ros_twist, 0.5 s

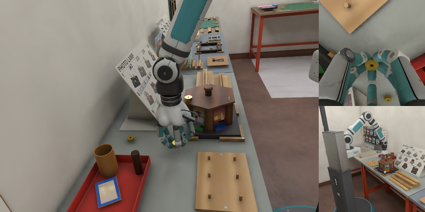R 520 -179 49, -1 0 -100, 93 -36 0, 20, tips 0 -18 146, 17 -7 146, 10 14 146, -11 15 146, -17 -5 147. Base. Camera 608 387 502, -8 -87 -48, -98 15 -12

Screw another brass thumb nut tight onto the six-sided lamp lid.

twist: {linear: {x: -0.107, y: -0.043, z: 0.146}, angular: {x: 0.01, y: -0.01, z: 1.69}}
gripper: {position: 0.006}
thumb: {thumb_x: 0.000, thumb_y: 0.000, thumb_z: 0.000}
index: {index_x: 0.000, index_y: 0.000, index_z: 0.000}
middle: {middle_x: 0.000, middle_y: 0.000, middle_z: 0.000}
ring: {ring_x: 0.000, ring_y: 0.000, ring_z: 0.000}
little: {little_x: 0.000, little_y: 0.000, little_z: 0.000}
cmd_vel: {linear: {x: 0.000, y: 0.000}, angular: {z: 0.000}}
